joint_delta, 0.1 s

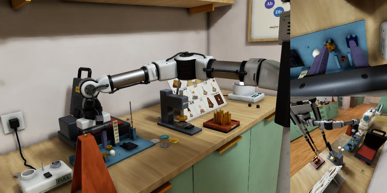R joints -31 95 -100 65 -81 84 -110, 528 573 78, 0 -1 -100, -44 90 -1, 44. Torso joints 634. Camera -248 562 446, 95 -22 -24, -24 -97 -7

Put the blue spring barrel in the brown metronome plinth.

R447484498418495495463500
